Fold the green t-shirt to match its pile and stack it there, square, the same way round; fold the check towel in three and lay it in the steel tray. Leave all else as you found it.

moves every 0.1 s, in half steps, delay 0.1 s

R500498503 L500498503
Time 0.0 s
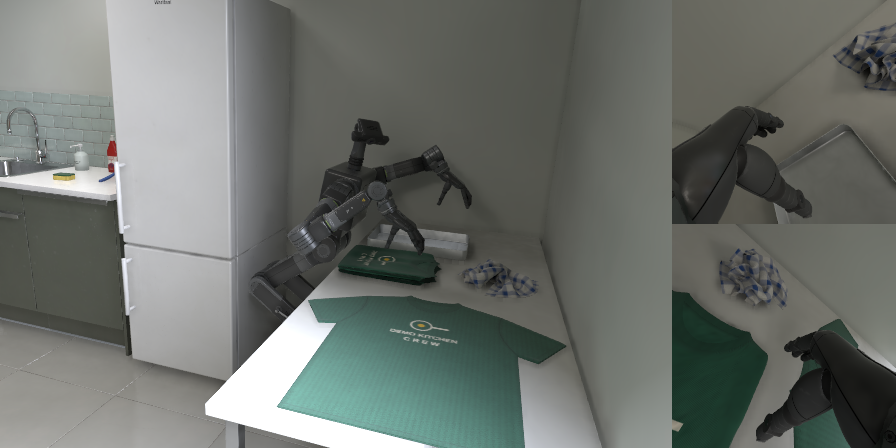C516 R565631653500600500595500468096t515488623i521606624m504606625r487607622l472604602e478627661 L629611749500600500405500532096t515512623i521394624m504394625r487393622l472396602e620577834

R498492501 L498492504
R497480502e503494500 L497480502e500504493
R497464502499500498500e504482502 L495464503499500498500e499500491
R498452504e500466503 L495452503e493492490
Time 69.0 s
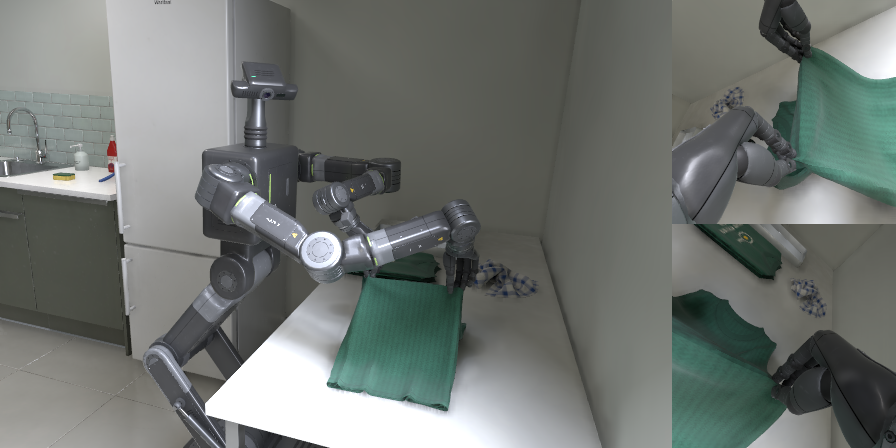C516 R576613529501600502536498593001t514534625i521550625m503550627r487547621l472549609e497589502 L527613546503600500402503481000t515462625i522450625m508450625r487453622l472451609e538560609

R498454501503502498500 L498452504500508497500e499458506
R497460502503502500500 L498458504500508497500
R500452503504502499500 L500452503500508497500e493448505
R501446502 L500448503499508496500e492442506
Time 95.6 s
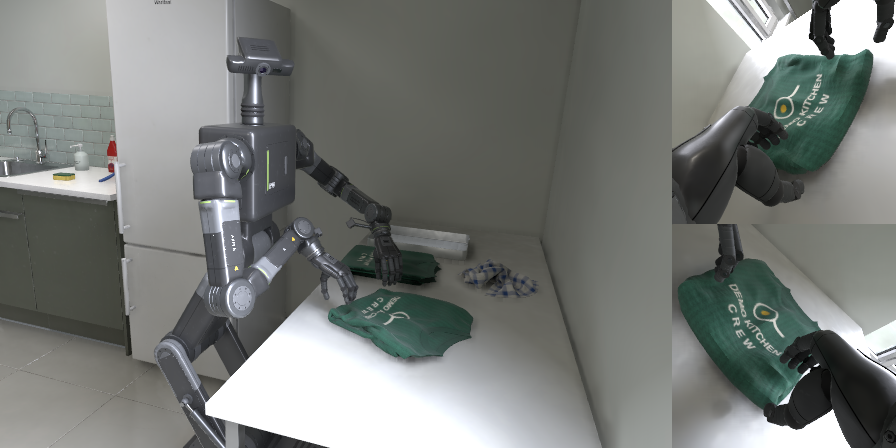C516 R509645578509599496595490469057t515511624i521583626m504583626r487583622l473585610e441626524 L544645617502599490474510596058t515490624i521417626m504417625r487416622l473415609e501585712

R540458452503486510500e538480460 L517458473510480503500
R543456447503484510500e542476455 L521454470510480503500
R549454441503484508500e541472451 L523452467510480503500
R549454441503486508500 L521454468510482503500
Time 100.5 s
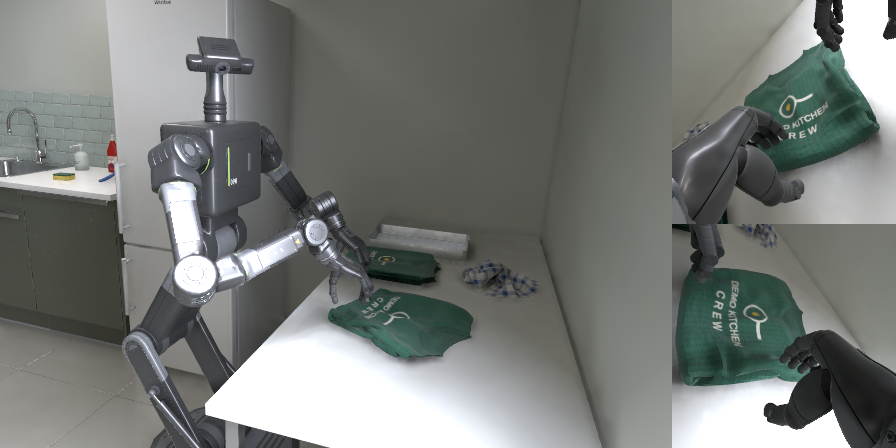C516 R516635550504600501597496523057t515511624i521583626m504583626r487584622l473585610e427606501 L516636602503600499413503549058t515490624i521417626m504417625r487416622l473415609e476612689

R548510463500478497500 L486512463499462498500
R547510469500476497500 L487512465499462498500
R546510472500476497500 L487512465500464497500
R547512473502476496500 L486514463500464497500
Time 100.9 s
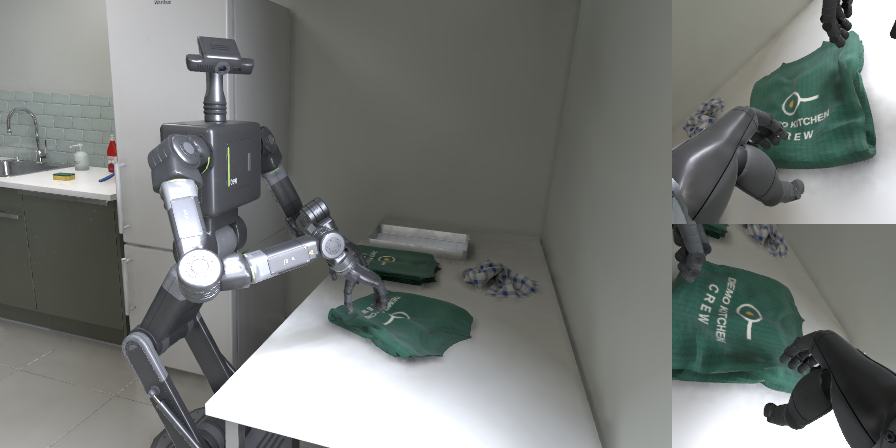C516 R525637543505600503592494538057t515511624i521583626m504583626r487584622l473585610e431601499 L514638595504600499403504525058t515490624i521417626m504417625r487416622l473415609e472619675

R546514475502478496500 L486514463499464496500e483516431
R544516476502478496500 L487516465499464496500e485512434
R541518478500478497500 L488518467501466494500
R539520479502480496500 L487518468502468496500
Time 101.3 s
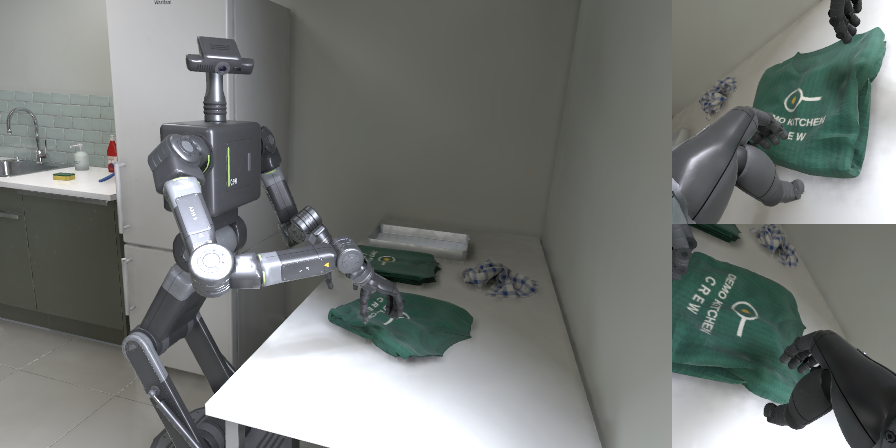C516 R534640538506600505585492552057t515511624i521583626m504583626r487584622l473585610e438598500 L511642588507600500400507501058t515490624i521417626m504417625r487416622l473415609e468622661

R536520482502482496500 L488518469502470496500
R533522484500482497500 L489518471500472497500
R532522487500482497500 L490520473499472496500
R529520489500484497500 L491518474499476496500
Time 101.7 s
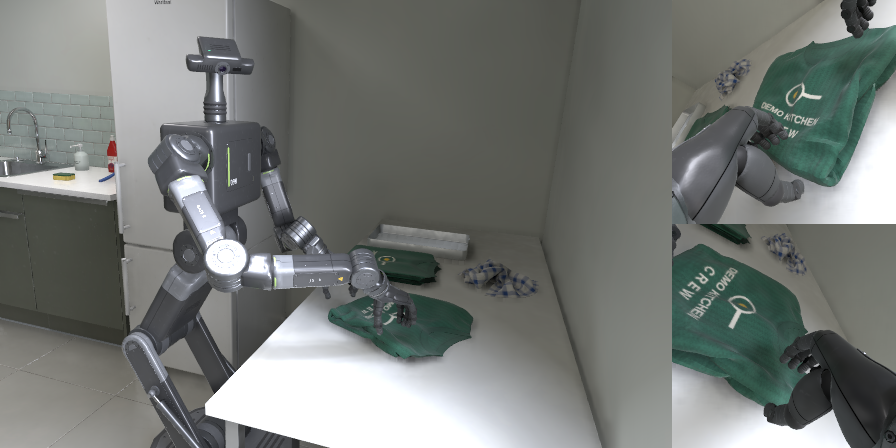C516 R542645533507599507577490562057t515511624i521583626m504583626r487584622l473585610e445596504 L509646581509600503403509480058t515490624i521417626m504417625r487416622l473415609e464623649

R527518490500486497500 L491516477500478497500e499492461
R523514491500488497500 L493514480500480497500e508490467
R520512493499490498500 L494512485500484497500e510490473
R510508497499494498500 L497506492499490498500e503494483
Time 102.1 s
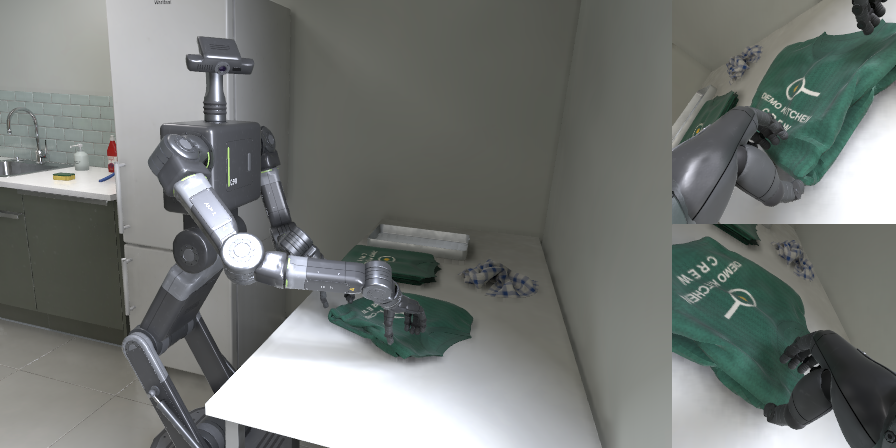C516 R548649531508599509570488570057t515511624i521583626m504583626r487584622l473585610e453594510 L508649576511599505407512464058t515490624i521417626m504417625r487416622l473415609e463622641

Le503496493
hold
hold
L498498501
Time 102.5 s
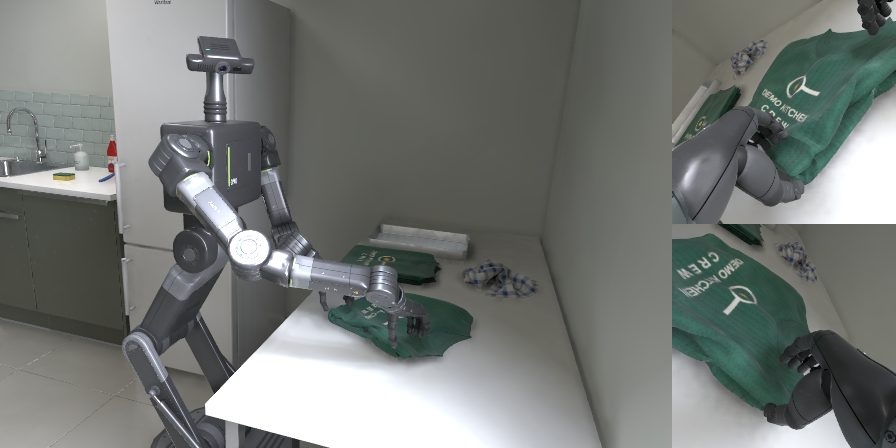C516 R549650530508599509568488572057t515511624i521583626m504583626r487584622l473585610e455593512 L508650575511599505409512460058t515490624i521417626m504417625r487416622l473415609e464621639

hold
L500498503
R499496506 L499498506
R499494506
hold
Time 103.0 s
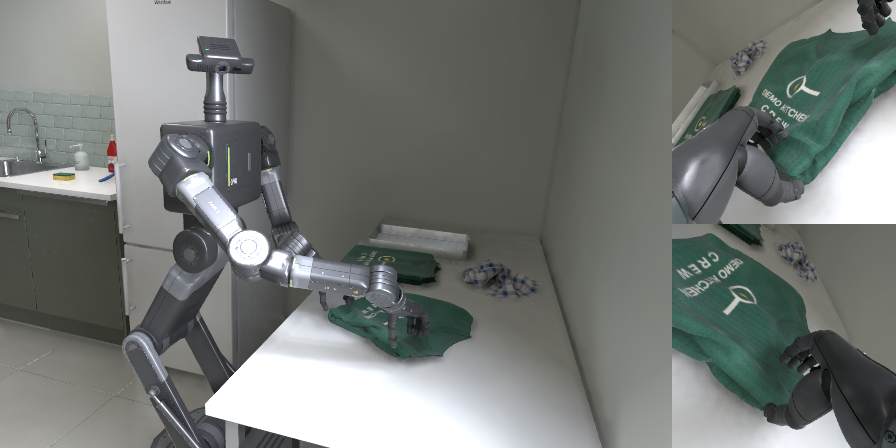C516 R549650531508599509569488572057t515511624i521583626m504583626r487584622l473585610e455593512 L508650575511599505409512460058t515490624i521417626m504417625r487416622l473415609e464621639

L498498504
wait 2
R496502505 L500504503
R493508510 L500510503e511498502
R489516513 L500516503e515496504
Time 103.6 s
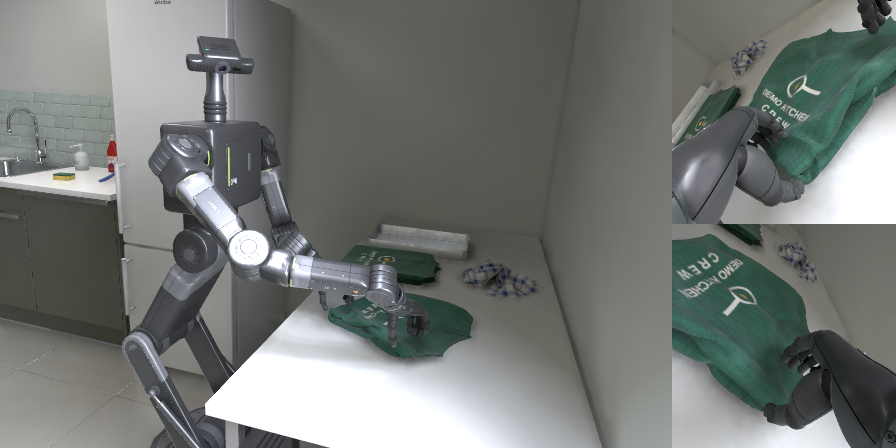C516 R549650531508599509569488572057t515511624i521583626m504583626r487584622l473585610e455593511 L508650575511599505409512460058t515490624i521417626m504417625r487416622l473415609e463622639

R491518511 L501518502e518496504
R493520510 L501522502e512496503
R496522508 L500524503e511496505
R496522505 L498522501500500500500e510496503
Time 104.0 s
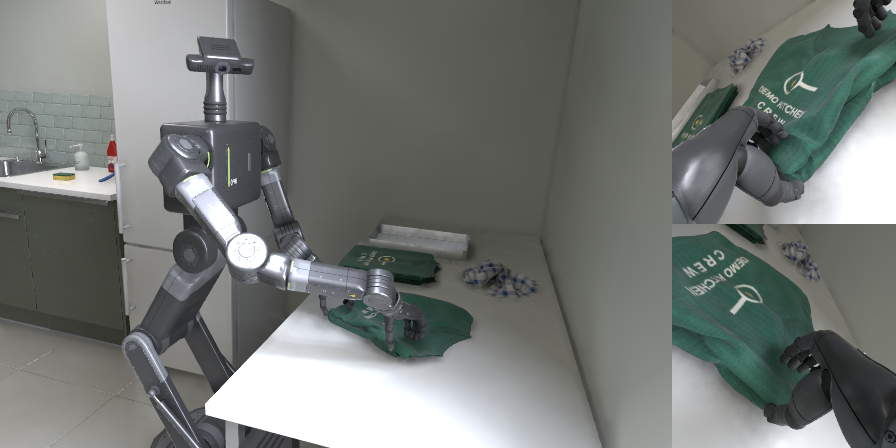C516 R548654533508599509568488572057t515511624i521583626m504583626r487584622l473585610e454595512 L508655575511599505409512460058t515490624i521417626m504417625r487416622l473415609e466621641

R497522502 L500520500e511496502
R498520501 L501518502
R498516501 L500514503
hold
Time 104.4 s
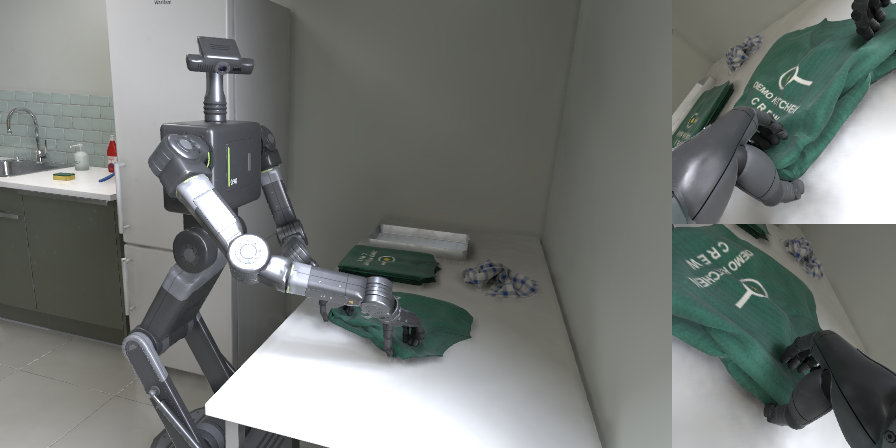C516 R547659533508599509568488572057t515511624i521583626m504583626r487584622l473585610e454596514 L508659575511599505409512460058t515490624i521417626m504417625r487416622l473415609e468620641

L498504501
Ri500499500 Li501500500
Lt500500501r500500499
Lm501501501
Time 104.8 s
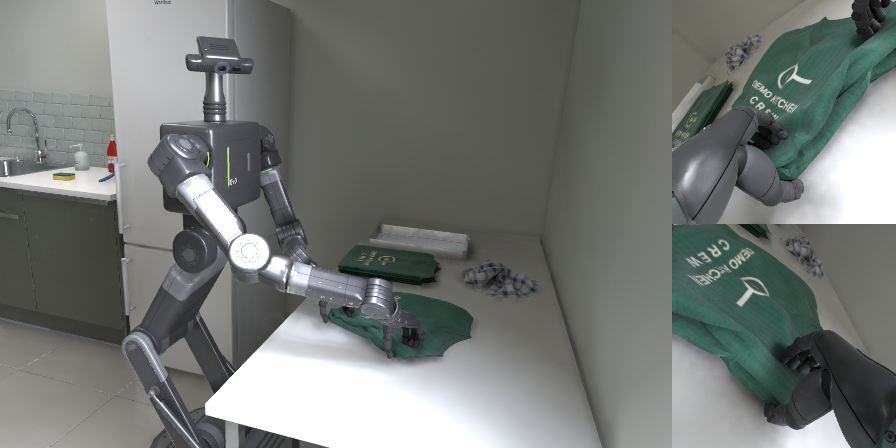C516 R547659533508599509568488572057t515511624i521583626m504583626r487584622l473585610e455596515 L508660575511599505409512460057t515489624i521417626m504417625r487416622l473415609e468620641

Li500501500
Rt500499501 Lt501500500
hold
Rm501499499
R498504501 Lm500500499
Lr500500501
Rt500501499i500499499m500499500r500496500l500497500
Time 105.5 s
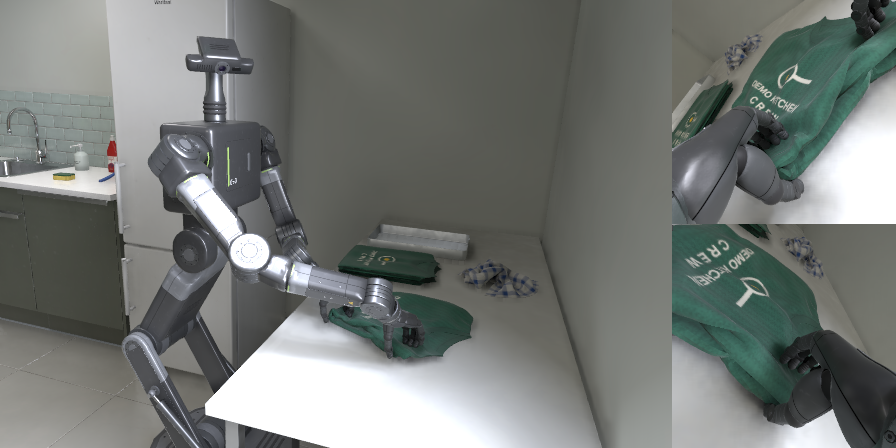C516 R548659533508599509569488572057t515511625i521583626m505582625r487584622l473585610e455596515 L508659575511599505409512460057t515489624i521417626m504417625r487416621l473415609e468620641

Rt500506499i500496499m499498500r500494500l500494500
Rt501511499i500494500m499497500
Rt500509499m500497500r500495500l500496500 Lt502501500i500500499
Rt500505500m500497500r500496500l500496500
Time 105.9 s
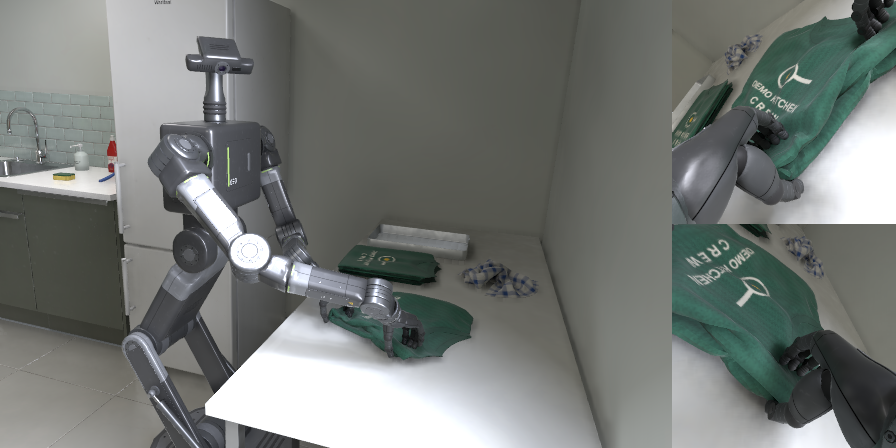C516 R547660533508599509568488572048t515517624i521579625m504580625r487578622l473579610e455596515 L508659575511599505409512460057t514489624i521417626m504417625r487416622l473415609e468620641

Ri500496500m500496500r500495500l500495500 Lr500501499
Rr500496500
Rt500499500r500496500l500497500 Lm500500501
Rm500498500l500497500 Li500500501
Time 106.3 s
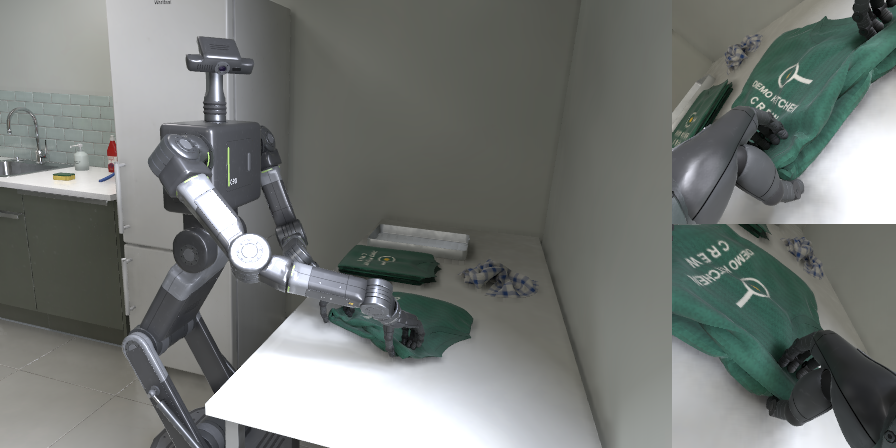C516 R548660533509599509568488572043t515519624i521577625m504577625r487572622l472574610e455596515 L508659575511599505409512460057t515489624i521417625m504417625r487417621l473415609e468620641

Rr500498500
Lr500500501
Lt502500501
hold
hold
Rt500499500
hold
Lm499500500
Lt502501500
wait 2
Li499501500
Rt500501500i500498500 Lt502500500i500502500m500502500r500502500l500502500
Rt501512499i500492499m500496500 Lt501496500i500505500m501505500r500505500l500505500
R497504500500500500500t502526494i500485497m500492499 L498506504502500499500m501505500l500505500
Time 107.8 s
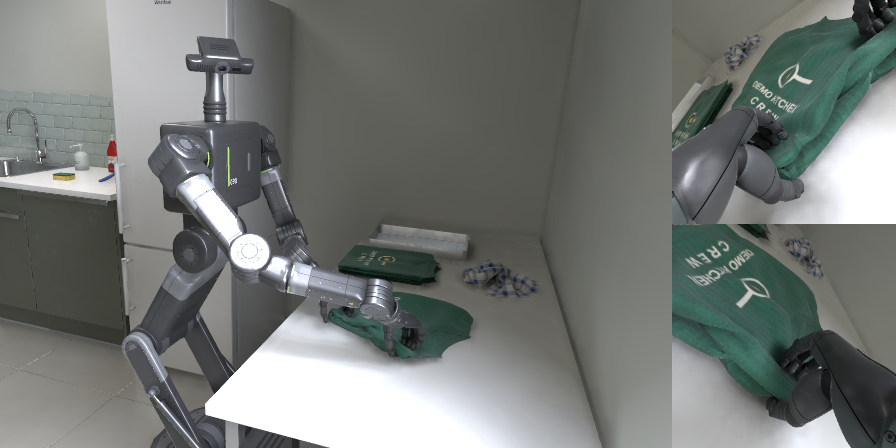C516 R548660533509599509568487572042t515518624i521576625m504576625r487570622l472572610e455596515 L508659575511599505409512460056t515489625i521418626m503418626r487418622l473416609e468620641

R497504500502500499500t504538486i500477494m500487497r500498500l500499500 L497506502502500496500t500496500i500505500m500505500r500505500l500505500
R497504500502500499500t503532487i499479494m500488497r500496500l500496500 Lt500496500i500505500m500505500r500505500l500505500
R497502500502500499500i499482495m500489498r500494500l500493500 L500508503502500496500t500495500i500505500m500505500r500506500l500505500
R499502498502500499500i499482495r500494500 L500508503502500496500i500505500m500505500r500506500l500505500
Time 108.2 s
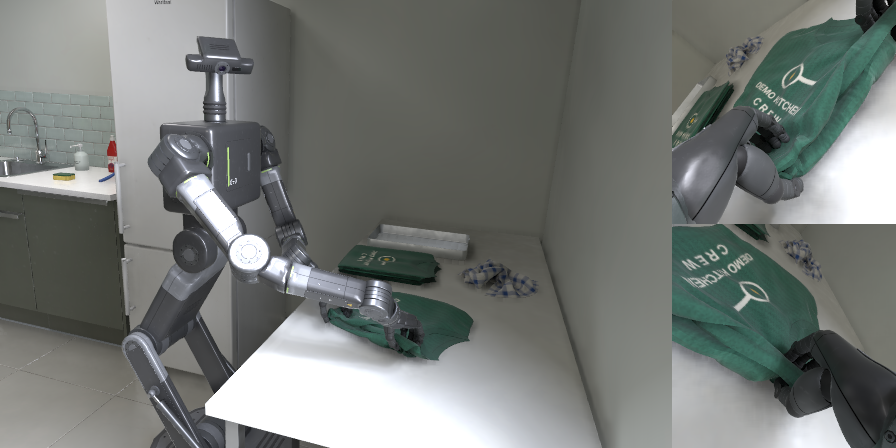C516 R547660533510599511568486572007t517543619i520565623m504565623r487567622l472570610e455597515 L508659575512599505409513461048t515487625i521424626m504424626r487424622l472423609e468620641

R498504497503500498500t502519490i500481494m501490498r500494500l500494500 L498508504504500495500t501495500i500506500m500505500r500506500l500505500
R498504497503500498500t502521489i500480493m501490497r500495500l500496500 L498508504504500495500t501495500i500506500m500506500r500506500l500505500
R496504498502500496500t502522489i500480493m501490497l500496500 L498508504504500495500t500495500i500506500m500506500r500506499l500505500
R497504500502500496500t502523489i499479493m500489497r500497499 L500508503504500492500t500494500i500506500m500506500r500506499l500505500e509496499
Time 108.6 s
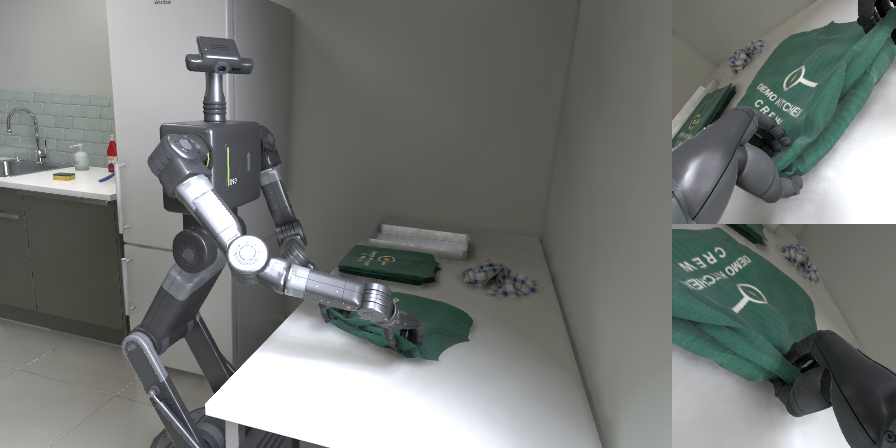C516 R547660533512598513568482571005t517543620i521563624m504563624r487561622l472562610e454597515 L508659575515599506409516461039t515484624i521430626m504430626r487431622l472429609e468620641

R497504500505500497500t502524488r500497499l500498500 L498508504504498492500t500494500i500506500m500506500r500506500l500505500e510496497
R499504498505500497500i499478492m500489496r500496499l500498500 L499508506506498491500t500494500i500507500m500506500r500505500l500505500
R499506498507500495500t502526487i499477492m501488496r500496500l500497500 L501510504506500491500t501494500i500507500m500506500r500505500l500505500
R499506498505500494500t502526486i499476491 L501510504506500491500t500494500i500507499m500506499r500506500l500505500e505496497
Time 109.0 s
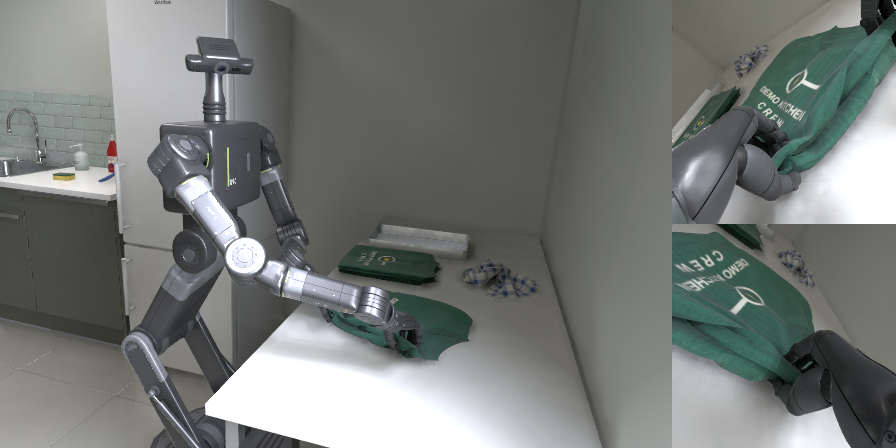C516 R547659533515597516567478571005t518542620i521563625m504562625r487559622l472560610e453598515 L508659575520598508411522461027t515479624i521437626m504436626r487437622l472435609e469620640

R497504500507500493500r500497500l500498500 L501510504506500491500t500495500i500508499m500507499r500505500l500505500e511494495
R496504498507500493500t503527485i501475490m500488495r501497499l500498500 L501510504506500488500t500495500i500507499m500506499r500506500l500505500e513492493
R499506498510500493500 L501510504508500487500t500495500i500506500m500506500r500506500l500505500e510494493
R499506498510500493500m501487495 L499510506508500487500t500495501i500506500m500506500r500506500l500505500e509494491
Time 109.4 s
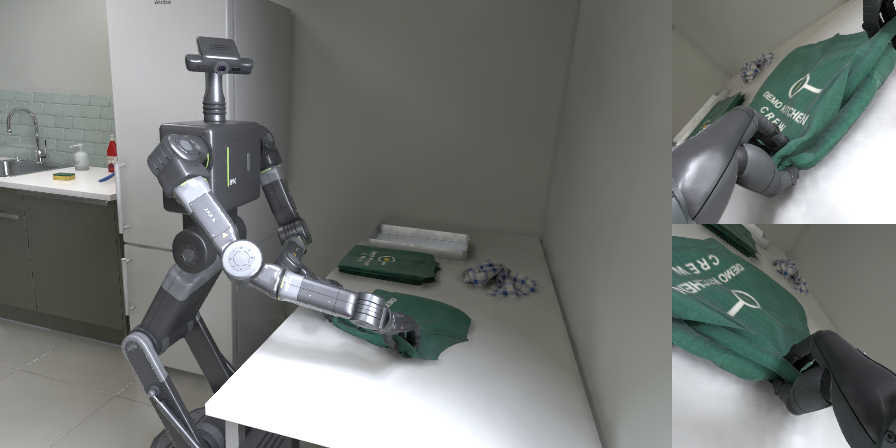C516 R547660533521595521565470570004t518542621i522563626m504561625r487557622l472557610e451600515 L508659575527596511412529462014t515473624i521444626m504442625r487443622l472442609e471619639

R498504501508500494500t501528485r500497499 L499510506506500491500t500495500i500507499m500506499r500506499l501505500e509494491
R497504502504500495500l501499500 L499510506505498494500t500495500i500509498m500507499r500507499l501505500e508494494
Rm500487494r500497500 Lt499500500i500505499m500507499l500505500e505496497
R498504501t501529484 L501510504502500499500m500507499l500504500
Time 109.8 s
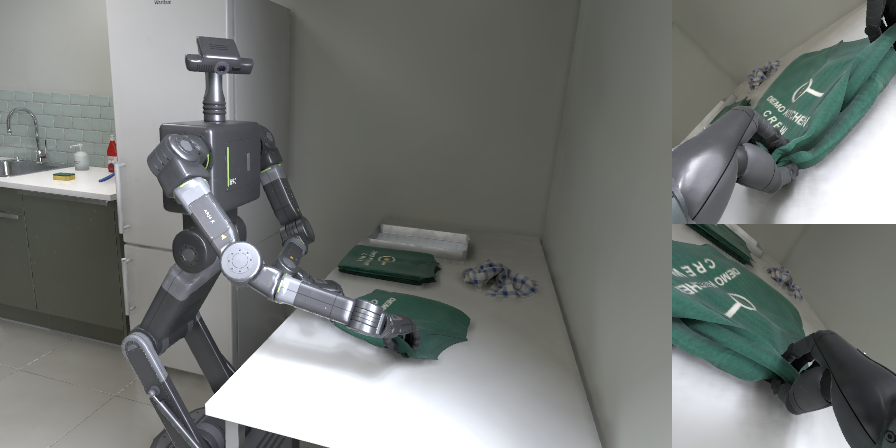C516 R547660533525593526564464568004t520542621i525562626m505560626r487556622l472556610e451601516 L508659575532594514414535462008t515470625i522447627m503447627r487449622l473448609e473617638

Lt501486496i498511496m501505497
Ri495475490r500497499 L499512506t503471489i498518492m501509494r501503499
Lt505458480i497524488m502512492
Lt505457479i499524488
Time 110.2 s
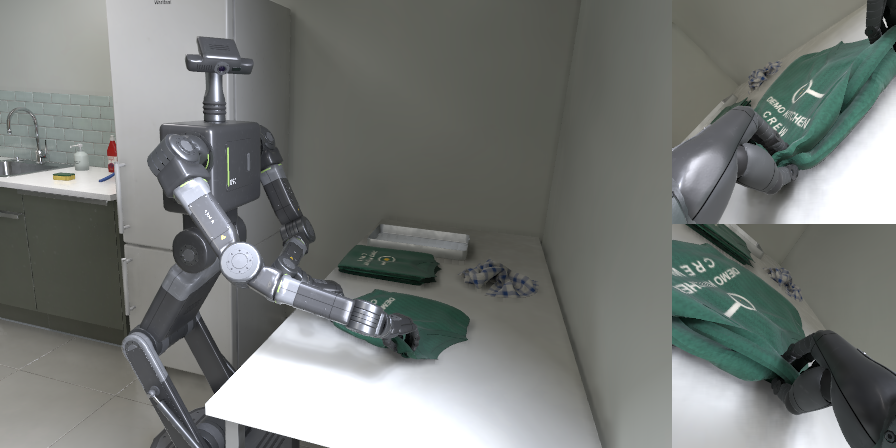C516 R547660533525593526564464568004t519542621i524562626m504560626r487555623l473555610e451601516 L508659575533594513414535463005t515470624i518450625m503449625r487450623l472451609e474617637

Ri496474489m501486494l500499500 Lr502507497
Rt501530484
Rr501497499 Lm497512494
hold
Rl500499500
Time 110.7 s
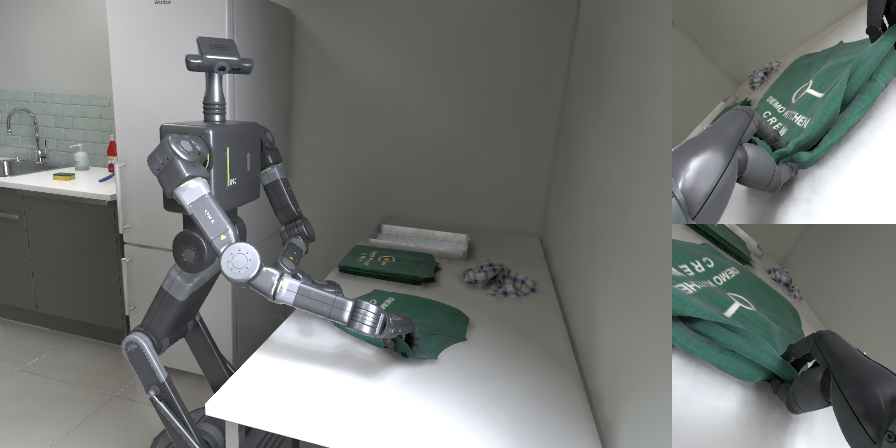C516 R547660533525593526564464568004t520542622i526561626m505560626r487555623l473554610e451601516 L508659575533593514414535463003t516468624i521449626m508450625r488451622l472451609e473617638

Rr500497499
Lt505458479r501506497
hold
hold
Li497525487
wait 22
R501494504 L505500507
R503484508 L507490510501502502500
R507474510 L508478511
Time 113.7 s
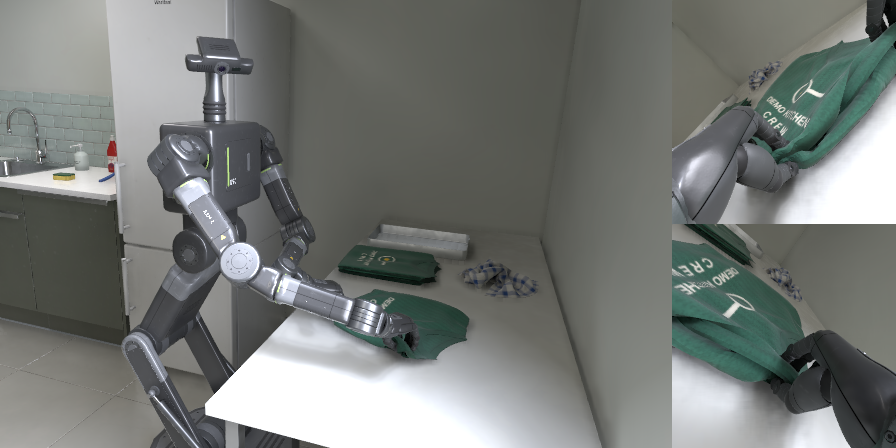C516 R547659533525593526564464568004t520542622i526561626m505560626r487554622l473553610e450601516 L508659575532594514414535463003t516467624i522449626m509449626r488452622l472451609e474617638

R508466511m500485493 L508468511498504501500
R509458513 L509460513498504501500e501504519
R508454511t500531483 L509456513498504501500e488510518
R510452510 L507454513500504500500m496513493e480512514
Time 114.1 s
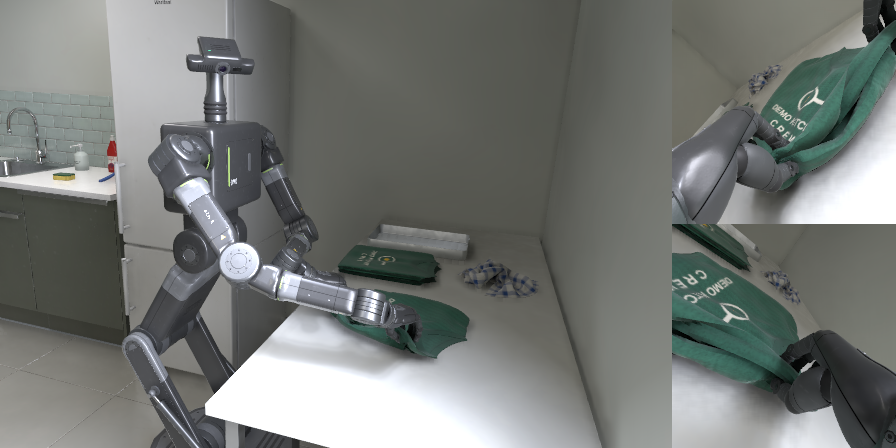C516 R549653535524594526564465568004t520541622i526561626m504560626r487554622l473553610e450601514 L510653577531594513413534465003t517467624i522449626m509449626r488454621l472451609e476617641

R511450512 L509452513500504500500e483510510
R510450515 L510450515e484510509
R510448515 L510450515500502500500e485510506
R509448513e507482485 L510450515500504500500e486508505
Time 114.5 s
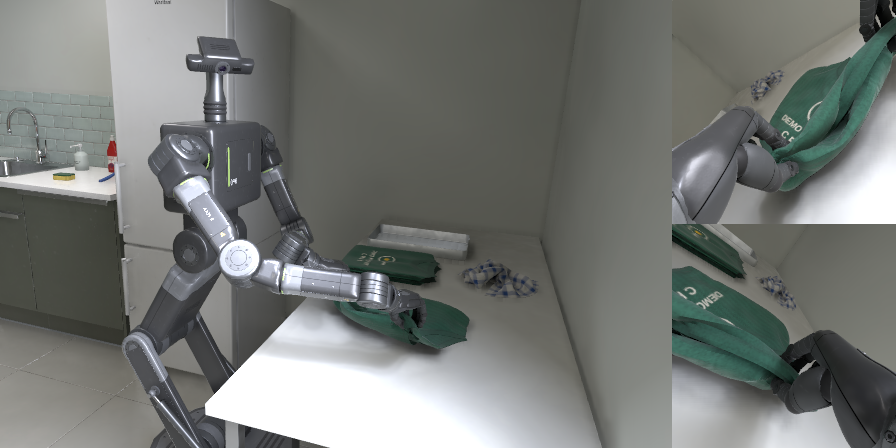C516 R551644537524594526564465568004t520541622i526561626m504560626r487554622l473553610e450599512 L512644579531594512412533467003t517467624i522449626m509449626r488455621l472451609e472619643

R511448512502500499500 L511452512e487506502
R510452510 L511452512500504497500e489504498
R509454513 L508454511e489504495
R508458511 L507458510e491502494
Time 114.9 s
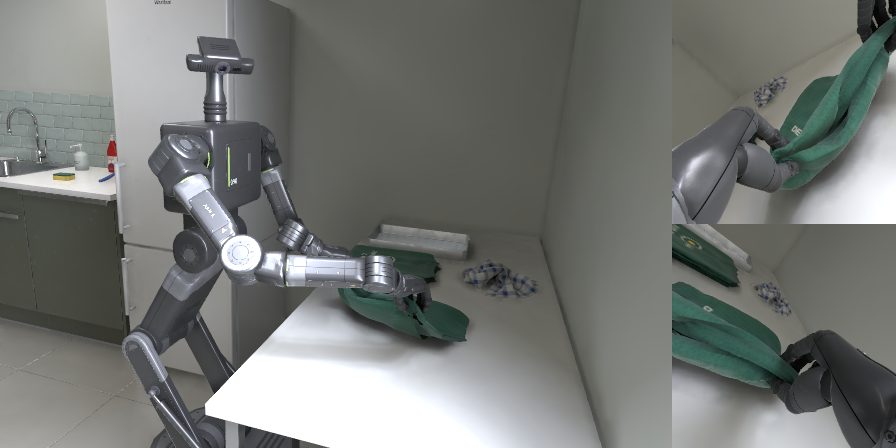C516 R554634539525593526564464568004t520541622i526561626m504560626r487554622l473553610e452596510 L515634581532594511411534469003t517467624i522449626m509449626r488455621l472451609e469620644

R507460510 L507462510e493502493
R506466508 L506468508500502500500e494502492
R505472507 L505474507e495502493
R502482506 L501482504
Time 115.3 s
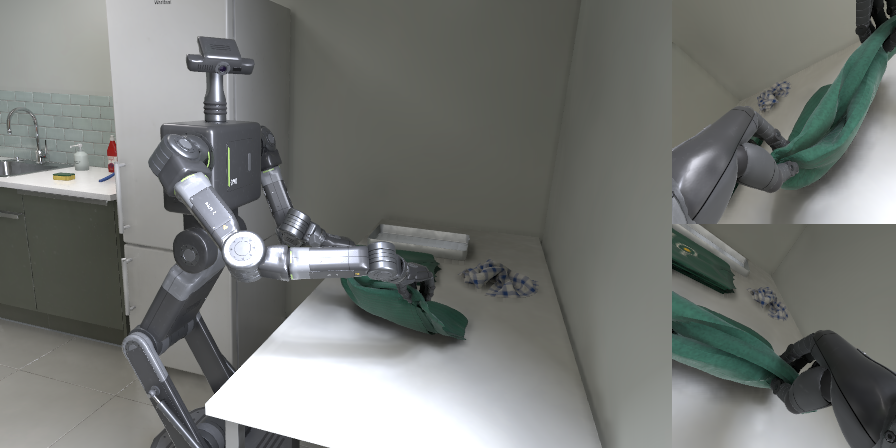C516 R555628540525593526564464568004t520541622i526561626m504560626r487554622l473553610e453593509 L516628583532594511411534470003t517467624i522449626m509449626r488455621l472451609e468621643

hold
hold
L500498503
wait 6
R498484501 L498486501e495500493
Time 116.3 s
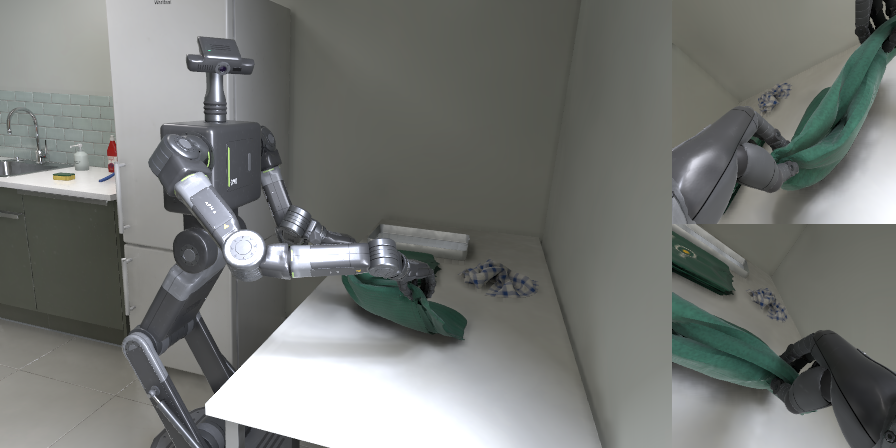C516 R556626541525593526564464568004t520541622i526561626m504560626r487554622l473553610e454592509 L516626583532594511411534470003t517467624i522449626m509449626r488455621l472451609e468621642

R498470501 L500472500500502500500e493500487
R500456500 L500458500499504498500e491498484
R500454500 L501454502500504497500e493498483
R499450498502502499500 L500450503500504497500e493498480
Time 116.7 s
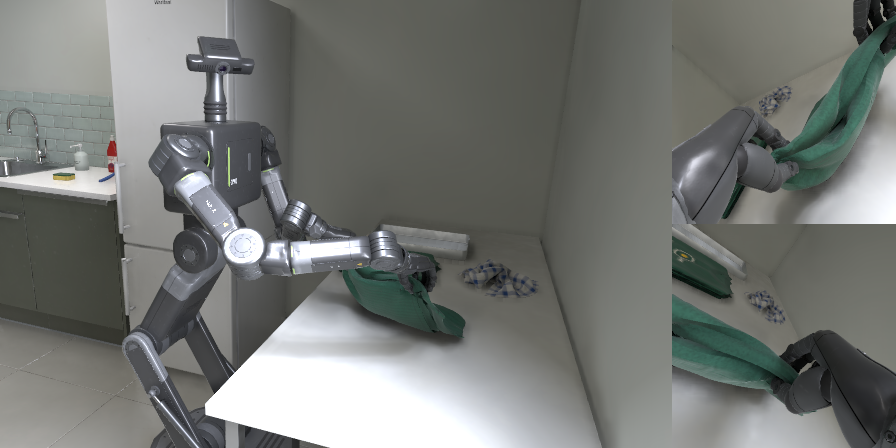C516 R556621540525593526564464568004t520541622i526561626m504560626r487554622l473553610e454591507 L517621583533594510411535472003t517467624i522449626m509449626r488455620l472451609e467621640

R497448500 L500448503500506497500e495498476
R496442498503502498500 L500444500500506497500e496494473
R498438497 L500442500502506496500e496492471
R497436495502502496500 L500440500502504496500e498490470
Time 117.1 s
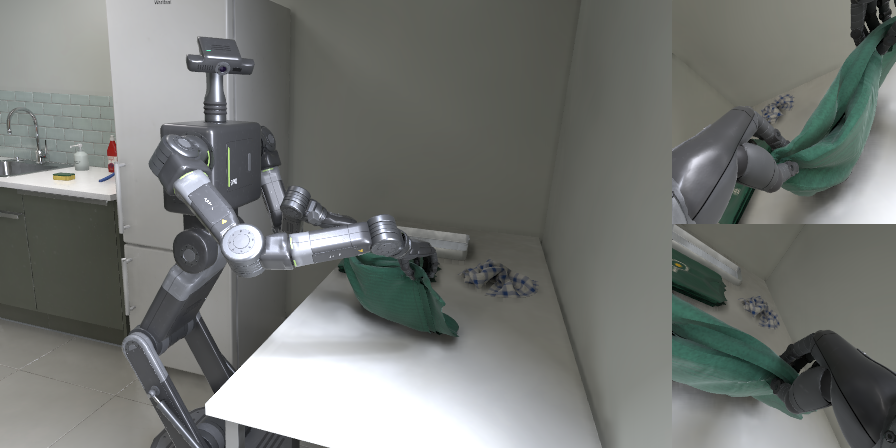C516 R556611540526593527565462566004t520541622i526561626m504560626r487554622l473553610e454588505 L517611583535593510410536475003t517467624i522449626m509449626r488455620l472451609e465620636

R496440498 L498458501502504496500e499494478
R496460498502502499500 L500478503
R497482500
hold
